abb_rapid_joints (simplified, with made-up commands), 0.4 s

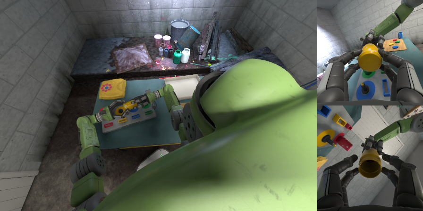R joints 27 -20 75 17 133 -131 -107, 469 -122 194, 21 98 0, -69 15 70, 56, tips 19 -36 146, 18 36 146, -18 35 146, -18 -35 147. L joints -3 3 46 26 130 -122 8, 477 -72 194, -20 -98 0, -92 19 -34, 34, tips 19 24 145, 18 -25 146, -18 -26 145, -18 25 145. Torso joints 790. Base. Head -37 60. Camera 86 -41 800, 39 -30 -87, -60 -80 0
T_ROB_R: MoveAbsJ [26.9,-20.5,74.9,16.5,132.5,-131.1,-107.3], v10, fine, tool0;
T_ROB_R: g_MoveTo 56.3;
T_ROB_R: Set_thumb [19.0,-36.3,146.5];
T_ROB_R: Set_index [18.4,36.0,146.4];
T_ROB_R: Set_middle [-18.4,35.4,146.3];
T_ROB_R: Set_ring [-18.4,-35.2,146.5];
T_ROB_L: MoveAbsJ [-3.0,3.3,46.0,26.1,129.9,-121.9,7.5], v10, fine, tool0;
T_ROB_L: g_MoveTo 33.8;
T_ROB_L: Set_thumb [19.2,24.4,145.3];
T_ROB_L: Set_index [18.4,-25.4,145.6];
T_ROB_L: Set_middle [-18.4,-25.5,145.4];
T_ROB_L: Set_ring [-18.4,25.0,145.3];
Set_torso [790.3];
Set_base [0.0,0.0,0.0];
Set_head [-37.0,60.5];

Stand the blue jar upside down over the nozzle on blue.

T_ROB_R: MoveAbsJ [38.3,-22.7,78.5,16.9,131.2,-139.6,-100.3], v200, fine, tool0;
T_ROB_R: g_MoveTo 57.0;
T_ROB_R: Set_thumb [19.0,-36.6,146.5];
T_ROB_R: Set_index [18.4,36.3,146.4];
T_ROB_R: Set_middle [-18.4,35.9,146.3];
T_ROB_R: Set_ring [-18.4,-35.8,146.6];
T_ROB_L: MoveAbsJ [-0.2,1.8,49.5,27.9,125.9,-124.6,11.6], v60, fine, tool0;
T_ROB_L: g_MoveTo 18.9;
T_ROB_L: Set_thumb [18.8,7.5,139.3];
T_ROB_L: Set_index [18.4,0.6,135.6];
T_ROB_L: Set_middle [-18.4,-0.6,136.4];
T_ROB_L: Set_ring [-18.4,-0.1,136.3];
Set_base [-0.1,0.0,0.0];
